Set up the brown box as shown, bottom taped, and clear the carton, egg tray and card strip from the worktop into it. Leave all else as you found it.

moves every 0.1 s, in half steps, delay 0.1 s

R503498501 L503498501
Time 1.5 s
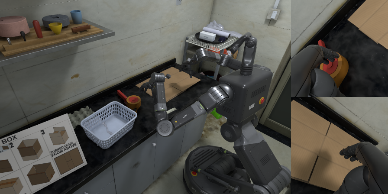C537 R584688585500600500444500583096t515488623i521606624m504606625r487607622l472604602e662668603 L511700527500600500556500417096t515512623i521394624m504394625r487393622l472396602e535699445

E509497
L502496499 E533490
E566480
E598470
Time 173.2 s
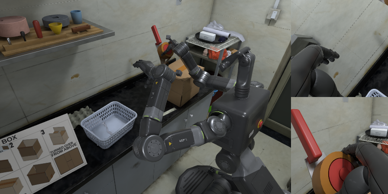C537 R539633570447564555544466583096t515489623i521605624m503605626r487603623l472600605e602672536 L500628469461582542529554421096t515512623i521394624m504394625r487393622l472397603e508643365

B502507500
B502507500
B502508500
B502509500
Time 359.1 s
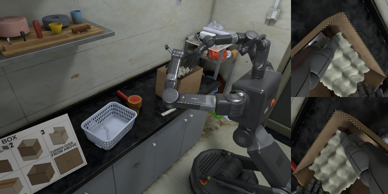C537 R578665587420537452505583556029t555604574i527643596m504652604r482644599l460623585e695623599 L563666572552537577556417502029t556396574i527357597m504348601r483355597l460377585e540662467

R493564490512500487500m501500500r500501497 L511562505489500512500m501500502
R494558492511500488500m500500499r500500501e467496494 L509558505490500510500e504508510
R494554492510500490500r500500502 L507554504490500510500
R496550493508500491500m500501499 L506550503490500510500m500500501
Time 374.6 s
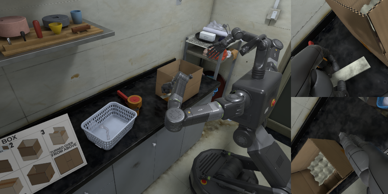C537 R625648598417539460500572570030t555604574i527644597m504654602r482645597l460623585e740635593 L545691522499600500558501419011t517472607i518436608m506456565r490459558l478459553e540662427

L493394513
L496402516
L501410525500498500500
L508432544500496500500e494462567
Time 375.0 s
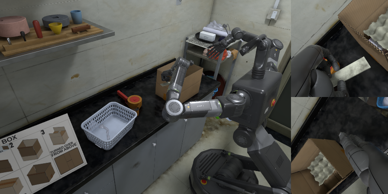C537 R625648598417539460500572570030t555604574i527644597m504654602r482645597l460623585e740635593 L544670526499600500559501419011t517472607i518436608m506456565r490459558l478459553e538655437

L517454563500496500500
L524476582500494500500
L527490593500492500500
L530496598501492501500
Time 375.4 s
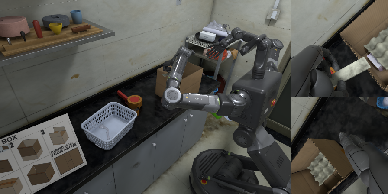C537 R625648598417539460500572570030t555604574i527644597m504654602r482645597l460623585e740635593 L547664540500600500561500421011t517472607i518436608m506456565r490459558l478459553e538650451

L532496600501494501500
L532498600501494501500
L532500597501492501500e534484591
L530502596501492501500e541482590
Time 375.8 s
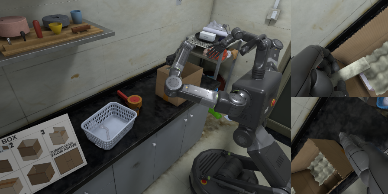C537 R625648598417539460500572570030t555604574i527644597m504654602r482645597l460623585e740635593 L554664563500600499565500424011t517472607i518436608m506456565r490459558l478459553e542647473

L527506590501494501500e543490580
L524522576501496501500e540500569
L518538559503496500500
L515558539
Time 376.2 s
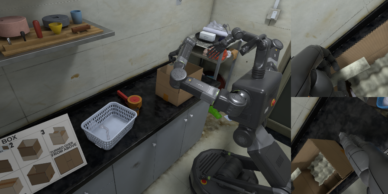C537 R626648598417539460500572570030t555604574i527644597m504654602r482645597l460623585e740635593 L560669583499600499569500428011t517472607i518436608m506456565r490459558l478459553e553645493

L510574524
L509580517501500501500
L509576514
L507548507
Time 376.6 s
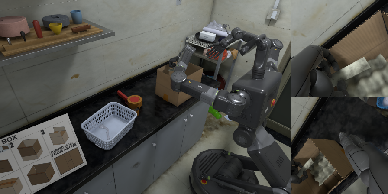C537 R625648598417539460500572570030t555604574i527644597m504654602r482645597l460623585e740635593 L562686588499600499569500428011t517472607i518436608m506456565r490459558l478459553e554655496

hold
hold
hold
hold
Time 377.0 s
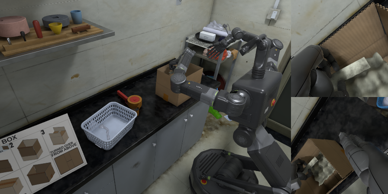C537 R625648598417539460500572570030t555604574i527644597m504654602r482645597l460623585e740635593 L562688588499600500569501428011t517472607i518436608m506456565r490459558l478459553e554656496

hold
hold
L499498496
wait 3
Le499480499
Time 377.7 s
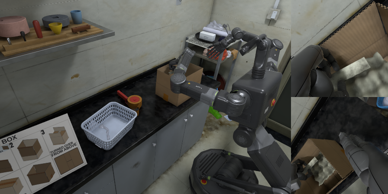C537 R625648598417539460500572570030t555604574i527644597m504654602r482645597l460623585e740635593 L562688588499600500569501428011t517472607i518436608m506456565r490459558l478459553e554656496

Le499456496
Le500446494
Le504440496
Le507442496
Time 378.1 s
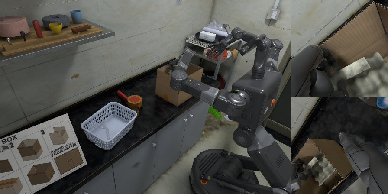C537 R625648598417539460500572570030t555604574i527644597m504654602r482645597l460623585e740635593 L562688588499600500569501428011t517472607i518436608m506456565r490459558l478459553e554645495

Le510442496
Le514442497
Le517444497
Le516460501
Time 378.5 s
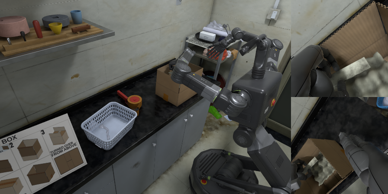C537 R625648598417539460500572570030t555604574i527644597m504654602r482645597l460623585e740635593 L562688588499600500569501428011t517472607i518436608m506456565r490459558l478459553e556633494

hold
hold
hold
hold
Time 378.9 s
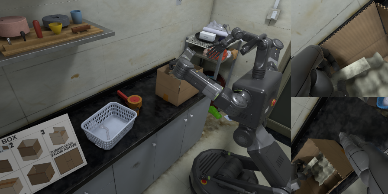C537 R625648598417539460500572570030t555604574i527644597m504654602r482645597l460623585e740635593 L562688588499600500569500428011t517472607i518436608m506456565r490459558l478459553e557631494

L500522497
L500546497
L501558496e497524509
L500552497
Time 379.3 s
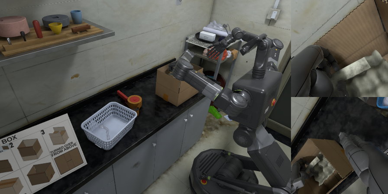C537 R625648598417539460500572570030t555604574i527644597m504654602r482645597l460623585e740635593 L562695588499600500569500428011t517472607i518436608m506456565r490459558l478459553e556634494

L501544496
L501536496
L500526497
L500522497
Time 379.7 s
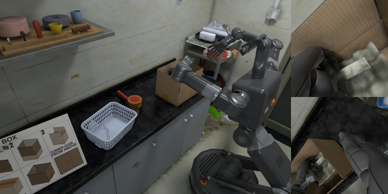C537 R625648598417539460500572570030t555604574i527644597m504654602r482645597l460623585e740635593 L562704588499600500569501428011t517472607i518436608m506456565r490459558l478459553e556639495

L500520497
L500518497
L500510497
hold
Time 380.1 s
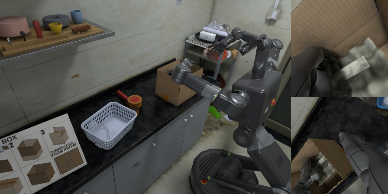C537 R625648598417539460500572570030t555604574i527644597m504654602r482645597l460623585e740635593 L562708588499600500569501428011t517472607i518436608m506456565r490459558l478459553e556641496

hold
Lt500497498i500503499m500500499r500499499l500500499
Lt500499500i500501500m500500499r500499500l500500499
Lt500501500i500499500m500500501r500501500l500500501
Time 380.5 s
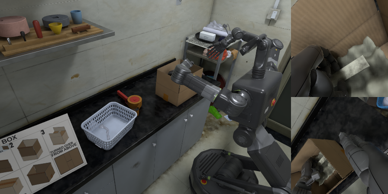C537 R625648598417539460500572570030t555604574i527644597m504654602r482645597l460623585e740635593 L562709588499600500569501428011t517472607i518435608m506456565r490458557l478459552e556641496

Lt500502500m500500501r500501500l500500501
Lt500503500i500498500
Lt499506500i499493500m500501503r500500502l501501502
Lm500501505r500502503l501501504
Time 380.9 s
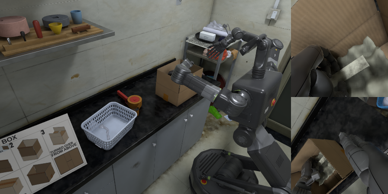C537 R625648598417539460500572570030t555604574i527644597m504654602r482645597l460623585e740635593 L562709588499600500569501428014t517474607i518434608m506456565r490459558l478459553e556641496

Lm500500506r500501506
Lm500500505r500500504l500501504
Lm500500504r500500502
L500496497r500500502l500500502
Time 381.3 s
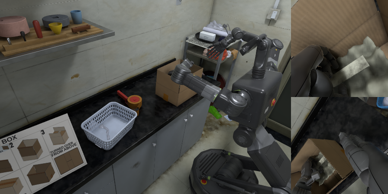C537 R625648598417539460500572570030t555604574i527644597m504654602r482645597l460623585e740635593 L562709588499600500569501428021t516479607i517428608m506457572r490460563l478461558e556641496

L501480496r500500502
L501462493l501500501e501476493
L503446489r500499501e501468490
L503432486e501462484
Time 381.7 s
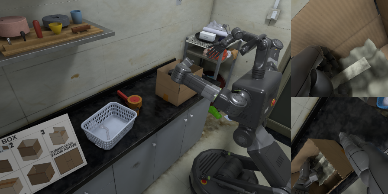C537 R625648598417539460500572570030t555604574i527644597m504654602r482645597l460623585e740635593 L562704587499600500569501428021t516479607i517428608m506457574r490460565l479461560e556637494

L502420480e500460480
L502412474e500454477
L499410466
L499410460
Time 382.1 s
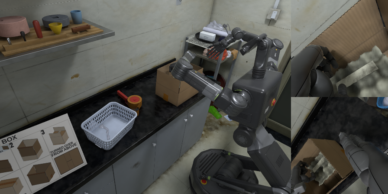C537 R625648598417539460500572570030t555604574i527644597m504654602r482645597l460623585e740635593 L563689584499600500569501428021t516479607i517428608m506457574r490460566l479461560e555629490

L496414452
L493416446
L493418444e496460449
L493424446
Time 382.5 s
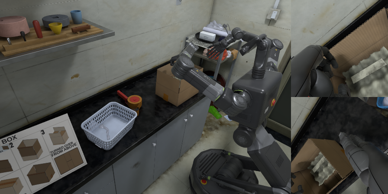C537 R625648598417539460500572570030t555604574i527644597m504654602r482645597l460623585e740635593 L562668573499600500569501428021t516479607i517428608m506457574r490460566l479461560e553619477

L495452465
hold
L500498497
hold
